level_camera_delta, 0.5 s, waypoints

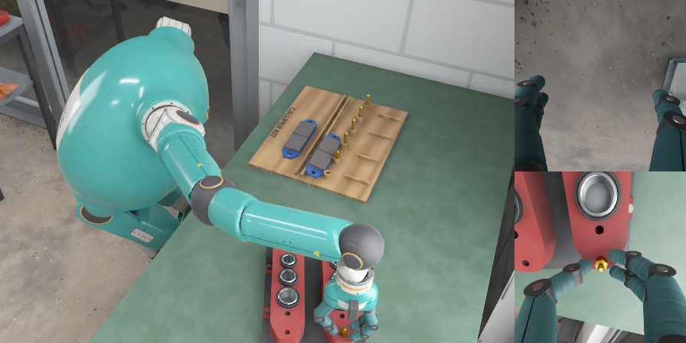R 156 891 539, 0 100 0, 100 0 -5, 21, tips 0 -19 145, 12 19 147, -12 19 146. L -261 1595 1587, 0 100 0, 10 0 -100, 126, tips 0 75 145, 12 -74 147, -12 -74 147. Base. Camera 1812, 0 68 73, 100 0 0

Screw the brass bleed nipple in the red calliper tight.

R501499498501363501501t500501500i500500500m500500500 L500500500 B500500500
